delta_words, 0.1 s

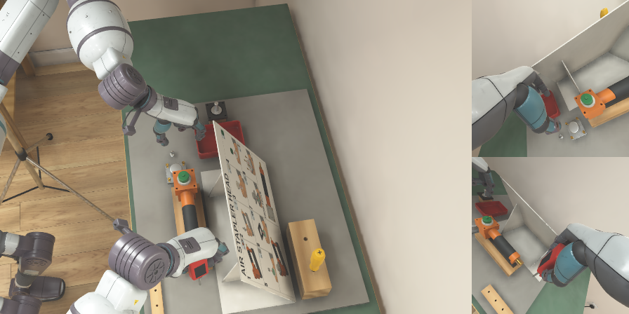R -66 1194 421, 0 100 1, 87 -1 50, 35, tips 22 29 153, 30 85 154, 6 85 154. L -119 1264 785, 2 100 0, -98 2 -18, 45, tips 21 -13 153, 21 -103 154, 9 -54 93. Base. Camera 1465, 2 87 50, 100 -2 0

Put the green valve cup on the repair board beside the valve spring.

R up 1 close 15t503537488i499475492m501486495 L right 3 up 3 near 51 tipaway 0 open 1t500500500i500500500m500500499 B500500500
